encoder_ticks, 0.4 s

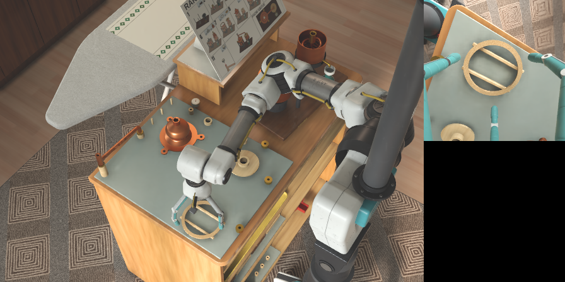R joints 71 20 -99 115 67 -84 99, 422 55 57, 0 -1 -100, 100 -1 0, 140, tips 0 -76 200, 66 38 200, -66 39 200. Torso joints 439. Base. Camera -146 678 1615, 37 -45 -81, -81 -58 -4
2857,2276,918,3357,2806,1090,3169,140,0,-76,200,66,38,200,-66,39,200,439,0,0,2048

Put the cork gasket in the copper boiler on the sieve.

2849,2276,911,3352,2793,1099,3168,140,0,-77,200,66,39,199,-67,39,200,439,0,0,2048
